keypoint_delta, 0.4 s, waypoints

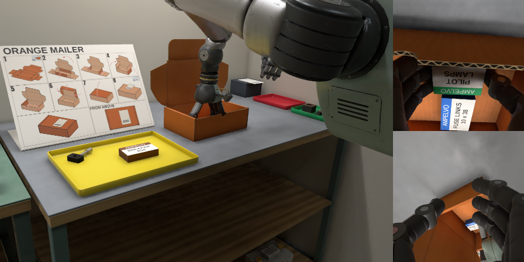R 258 174 1155, -19 98 7, 17 10 -98, 32, tips 0 -26 145, 23 24 147, 0 24 147, -23 24 147. L 46 343 1028, -2 100 -1, -76 -2 -65, 55, tips 0 37 145, 23 -30 146, 0 -36 147, -23 -35 147. Base. Camera 367, 2 33 94, 100 -5 0

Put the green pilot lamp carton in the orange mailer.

R500500500500500496499500504t500500500i500500500m500500500r500500500 L500500500497499497504500503t500502500i500498500m500498500r500498500 B500500500
